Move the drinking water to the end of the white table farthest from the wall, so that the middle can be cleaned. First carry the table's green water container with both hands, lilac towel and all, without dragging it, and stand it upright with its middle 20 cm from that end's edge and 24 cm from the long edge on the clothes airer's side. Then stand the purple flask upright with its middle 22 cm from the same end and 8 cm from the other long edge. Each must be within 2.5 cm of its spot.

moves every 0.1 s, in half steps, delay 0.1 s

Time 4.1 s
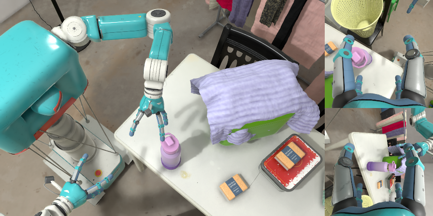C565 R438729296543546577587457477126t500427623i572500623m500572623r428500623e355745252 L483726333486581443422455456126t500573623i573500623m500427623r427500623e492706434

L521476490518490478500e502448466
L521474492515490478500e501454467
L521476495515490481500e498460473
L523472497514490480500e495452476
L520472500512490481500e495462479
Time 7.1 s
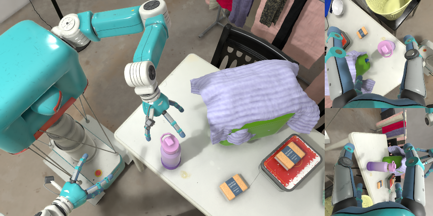C565 R437729296543546577587457477126t500427623i572500623m500572623r428500623e355745252 L497712331528591468425500434126t500573623i593500611m500427623r406500610e491680419

L493512507t500494500m500506500
L490528510t500488500m500512500
L494548506t500488500m500512500
L500558500t500495501i499500501m500508502r499500499
L504552496t500503500i501500500m500501500
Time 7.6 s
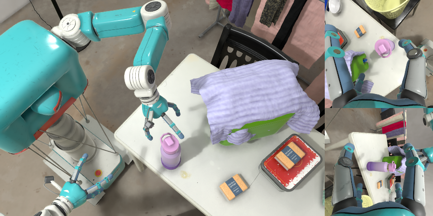C565 R437729296543546577587457477126t500427623i572500623m500572623r428500623e355745252 L496720332528591468425500434108t500561624i596500609m500439624r405500610e491683420

L506538494t500501499m500501499
L503516497t500499499
Lt500497500m500502500
Lt500486501i499500501m500519501r501500500
Lt500498500i502500499m500499500r498500498
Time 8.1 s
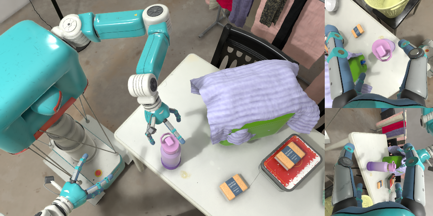C565 R437729296543546577587457477126t500427623i572500623m500572623r428500623e355745252 L497727331528591468425500434105t500560623i595500610m500442623r406500610e492688420

L497498500t500499499i501500499m500500499
L500508497t500501499m500502499
L500520494m500503499
L503532491t500495500m500504500
L503540489500500497500t500494500m500505500
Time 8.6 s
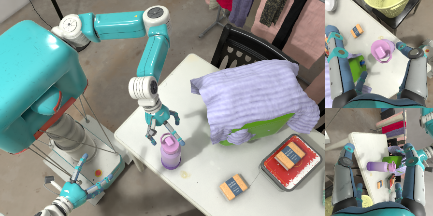C565 R438729296543546577587457477126t500427623i572500623m500572623r428500623e355745252 L497730330528591468425500434092t500555623i595500610m500449623r406500611e492689419

L502546486m500505500
L502544486500500500500m500505500
L504538490t500498500m500505500
L505530491t500498500m500505500
L504524493t500497500m500505500
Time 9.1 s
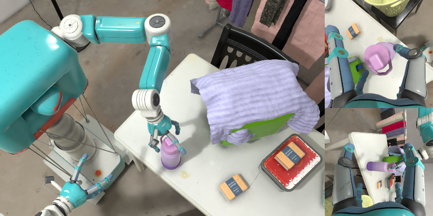C565 R438729296543546577587457477126t500427623i572500623m500572623r428500623e355745252 L498743327528591468425500434080t500549623i595500610m500455623r406500610e493695416

L506522494t500496500m500505500
L506520494t500495500m500505500
L504516496t500495500m500505500
L501508499t500495500m500505500
L500502500t500495500m500505500
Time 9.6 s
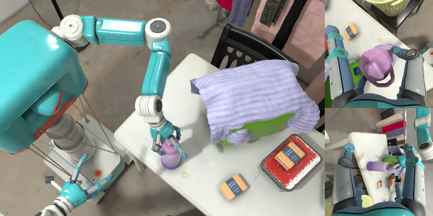C565 R438729296543546577587457477126t500427623i572500623m500572623r428500623e355745252 L500749325528591468425500434067t500543623i595500610m500462623r406500610e493699415

Lt500495500m500505500
Lt500495500m500501500
Lt500495500m500499500
Lt500495500
Lt500495500
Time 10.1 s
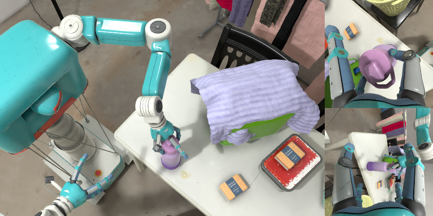C565 R438729296543546577587457477126t500427623i572500623m500572623r428500623e355745252 L500749325528591468425500434058t500536623i595500610m500464623r406500610e493699414

L499496501t500492498i501500499m500515496r499500499
Lt500483494i498500501m500529489r502500501
Lt500476490i496500504m500538482r504500504
Lt500476490i494500504r505500504
Lt500475489i495500504m500537482r505500503
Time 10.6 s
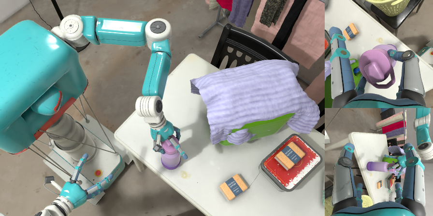C565 R438729296543546577587457477126t500427623i572500623m500572623r428500623e355745252 L500749325528591468425500434054t500533623i591500613m500466623r409500613e493699414

L499490501i495500504r504500503
L499484501i494500504r505500503
L497476500i497500502r506500504
L497466500r504500502
L497466500i498500501r503500502
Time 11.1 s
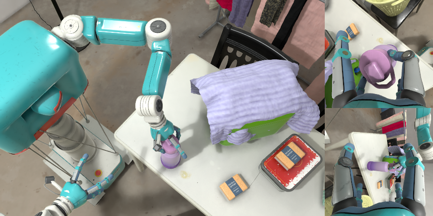C565 R438729296543546577587457477126t500427623i572500623m500572623r428500623e355745252 L500747325528591469425500434053t500533623i584500618m500466623r417500618e493699414

L497466503e500478500
L497476503r503500501
Li498500501r501500500
Li498500501r501500500
Li498500501r503500501
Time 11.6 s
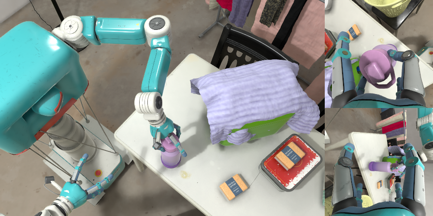C565 R438729296543546577587457477126t500427623i572500623m500572623r428500623e355746252 L500743325528591468425500434053t500533623i581500620m500466623r420500620e493695415

hold
Li498500501r504500502
L501492499
L507492493
L515492484
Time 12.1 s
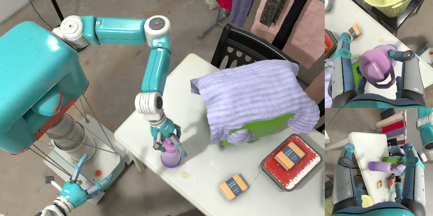C565 R438729296543546577587457477126t500427623i572500623m500572623r428500623e355746252 L500743324528591468425500434053t500533623i579500621m500466623r424500622e493695414

L525492474
L535490467
L543490458
L546490455499498499500
L546492455
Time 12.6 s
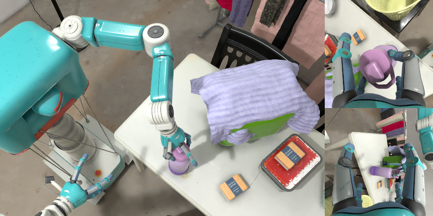C565 R438729296543546577587457477126t500427623i572500623m500572623r428500623e355746252 L510743314528591469425500434053t500533623i579500621m500466623r425500622e491696406

L543494461
L533500471
L521504481
L508510491
L501510499
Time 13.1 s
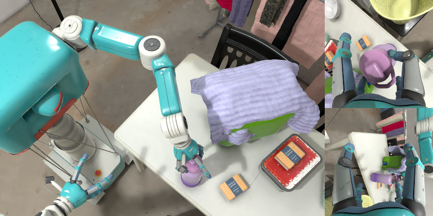C565 R438729296543546577587457477126t500427623i572500623m500572623r428500623e355746252 L520745305528591468426500433053t500533623i579500621m500466623r425500622e488698394

L499506501
L496502502
L496502502
L497500503
hold
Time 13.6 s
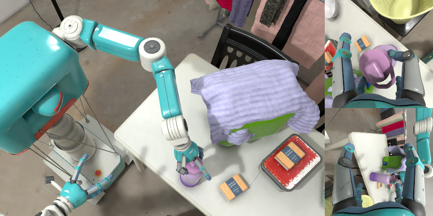C565 R438729296543546577587457477126t500427623i572500623m500572623r428500623e355746252 L520749305528590468426500433053t500533623i579500621m500466623r425500622e488700394

hold
hold
hold
hold
L496490502
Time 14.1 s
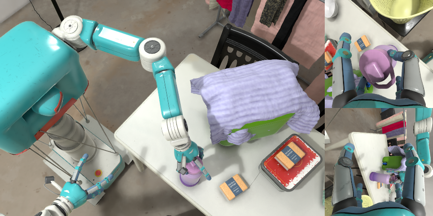C565 R438729296543546577587457477126t500427623i572500623m500572623r428500623e355746252 L520749305528590468426500433053t500533623i579500621m500466623r425500622e488700394

hold
hold
hold
L499496501t500477491i499500500m500535484
Lt500483495i498500501m500527491
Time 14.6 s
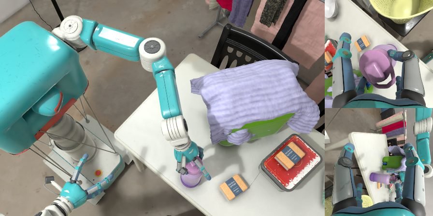C565 R438729296543546577587457477126t500427623i572500623m500572623r428500623e355746252 L520749305528590468426500433053t500533623i579500621m500466623r425500622e488700394

Lt500499502i497500501m500508501r501500500
Lt500523505i496500502m500481505r502500501
Lt500536500i496500502m500463500r502500501
Lm500464498
Lt500518496m500476495
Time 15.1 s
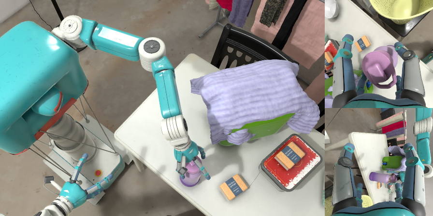C565 R437729296543546577587457477126t500427623i572500623m500572623r428500623e355746252 L520748305529590468426500433104t500560627i574500623m500443627r426500623e488700394

Lt500507498i499500500m500490497
Lt500504499
Lt500503499
Rt500504502i498500501m500498501r502500501 Lt500501500
Rt500521507i490500504m500490504r510500504
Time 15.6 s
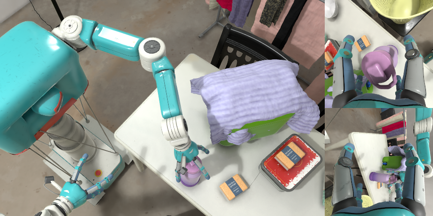C565 R438729296543546577587457477126t500428623i572500623m500572623r428500623e355746252 L520749305529590468426500433126t500573623i572500623m500427623r427500623e488700394

Rt500548508i471500508m500471508r529500508 Lt500499500
Rt500570497i453500507m500453507r547500507
Rt500575480i454500503m500454503r546500503
Rt500550479i469500500m500469500r531500500
Rt500524486
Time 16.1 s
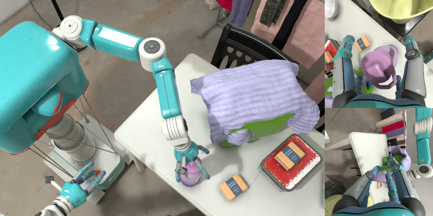C565 R438729296543546577587457477006t500509621i528500632m500528632r472500632e355746252 L520749305529590468426500433126t500572623i573500623m500427623r427500623e488700394

Rm500498500
Rm500495499
R499496501m500495499 L497488503t500492500i492500500m500507500r508500500
R502494504500500497500m500495499 L496470504t500488500i488500500m500512500r512500500
R507490507501502496500 L493446507t500489500i489500500m500511500r511500500
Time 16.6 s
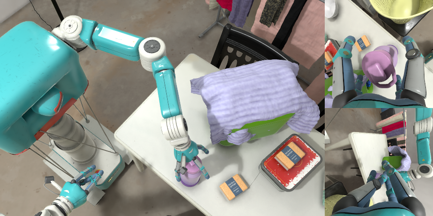C565 R438729296543546577587457477000t500518615i518500631m500524632r482500631e355746252 L519747305529590468426500433123t500568624i568500624m500432624r432500624e488700394

R512486511501502496500m500496499 L489422512t500491499i490500499m500510499r511500499
R514482514501504493500m500497499 L491406519500498500500t500494500i489500500m500510500r511500500
R520480516501504490500 L498400528497496500500t500495500i490500500m500510500r510500500
R524478518503504489500m500498500 L514406544494494500500t500495500i495500500m500504500r505500500
R527476521503506489500m500497499 L534420560492492500500t500494500i497500500m500504500r503500500
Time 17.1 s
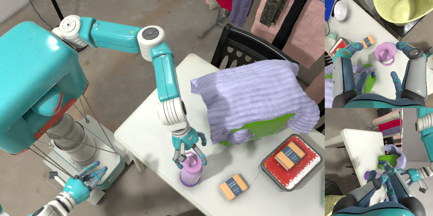C565 R442725299549542577583451474000t500519615i518500631m500524631r482500631e358746253 L519725310529590467427499432094t500555623i551500623m500448624r448500623e488690398

R529474522503506489500m500497499 L548434571489490500500t500499501i491500500m500509500r509500500
R529474522501506487500m500497499 L554440576487490502500t500502500i499500500m500502500r501500500
R529474522502506486500m500497500 L556446578487488502500t500499500i496500500m500503500r504500500
R527474523504504487500 L558450578486488500500t500497500i503500500m500497500r497500500
R529476522503506489500 L560458579486488500500t500497500
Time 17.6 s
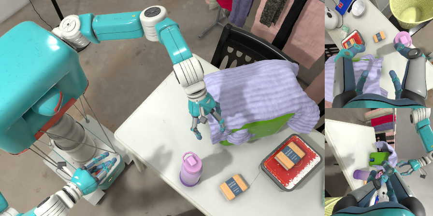C565 R451719304557534575576443468000t500519614i518500631m500525631r482500631e364746256 L533708329532586461434490425086t500552624i547500623m500453624r453500623e491684414

R529476522501506487500m500497499 L564470583486486500500
R529474522502506486500 L567482586486486500500
R529474522504506487500 L567492586486486500500
R529474519503506489500m500496499 L567498583486488500500
R526476519503504489500 L564504581487488499500
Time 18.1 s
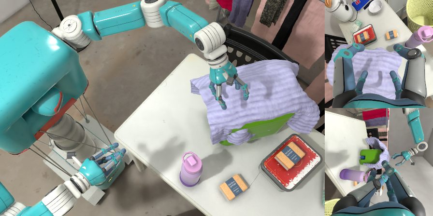C565 R460713310564525572567436463000t500519614i518500631m500525631r482500631e370745261 L552703352537580453444479420086t500550624i549500623m500451624r451500623e491684430

R522480518503504489500t500504497m500496500 L561514575490490499500
R519482515501504490500m500496500 L558524566492492500500
R514486511 L548528554493494499500
R509490508501502496500m500497499 L536522540496496499500
R503492506t500503497 L522514526497496500500
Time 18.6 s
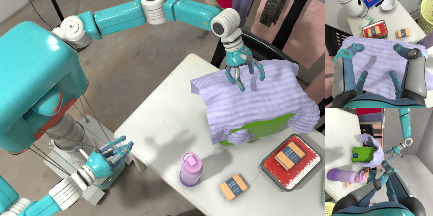C565 R466708314568519571560431460000t500520614i518500631m500525632r482500631e375745264 L569709369541576450451472418086t500550624i549500623m500451624r451500623e491689438

R500494503
Rm500496499 L500498503
Rt500504496 L499496501
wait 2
Rt500505496
R497494503
Rt500504496
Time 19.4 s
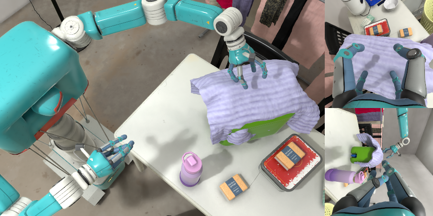C565 R466708314569518571559431459000t500521613i518500631m500525631r482500631e375745265 L571711371541576450452471417086t500550624i549500623m500451624r451500623e491690438

Rt500502498
hold
Rt500503497
hold
R497500500
R497504500t500504496e499508499 Le500502497
R499508501e500512497
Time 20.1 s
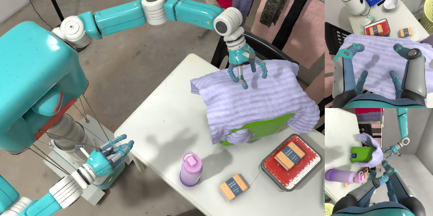C565 R466707314569518571559431459000t500521612i518500631m500525631r482500631e375745265 L571711371541576450452471417086t500550624i549500623m500451624r451500623e491690438

R499512501e500516497 L499496501e501510496
R499516501t500504496e500520497 Le501510493
R499522501e500526497 Le501514493
R499526501e501530496 Le501516490
R499530501t500502498e500534494 Le501518490
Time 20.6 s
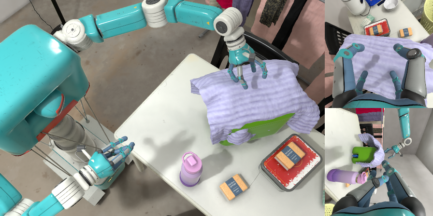C565 R466712314569517571559431459000t500521612i518500631m500525631r482500631e376750264 L571711371541576450452471417086t500550624i549500623m500451624r451500623e491693437

R499534499t500504495m500497499e500538494 Le503520489
R497534500t500502497e501540496 Le501520487
R499538501t500504495m500497499e501542496 L497494503e502520486
R499538501t500502499e501542496 Le502520486
R499540501t500502498m500497499e500544494 Le501520484
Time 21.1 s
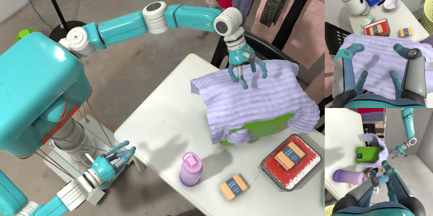C565 R466723314569518570559431459000t500521611i518500631m500525630r482500631e376760262 L571710371541576450452471417086t500550624i549500623m500451624r451500623e492698434

R499540501e500544494 L497496500e501520484
R499542501t500502498e500544494 Le500518483
R499540501m500497500e501544496 Le501518482
R499538501e503542494 L497498503e501518482
R499534501e504542493 Le500518480
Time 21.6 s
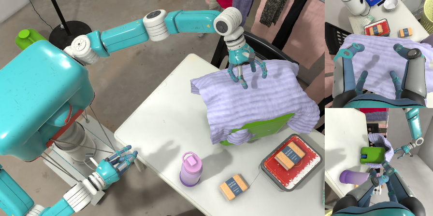C565 R466735314569518571560431459000t500521612i518500631m500524630r482500631e376772261 L571710371542576450452472417086t500550624i549500623m500451624r451500623e492703429

R499534501e504542493 Le499518475
R497532500e505540491 Le498516473
R497526500t500503498e505536491 L497498500e496512472
R499522501e506532494 Le497510475
R499520501e501526496 L499498501499500501500e497506480
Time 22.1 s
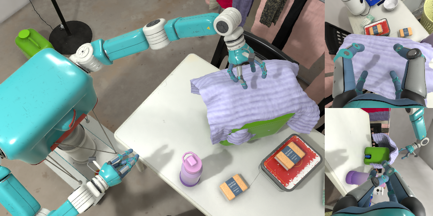C565 R466745314569518571559431459000t500521612i518500631m500525631r482500631e378783259 L571711371542576450452472417086t500550624i549500623m500451624r451500623e491708422

R499516501t500503497e498520496 Le497504483
R497512503t500502497e500516494 L499498501e498504487
R499510501t500501498e500512494 Le498504490
Rt500503496
Rt500502499
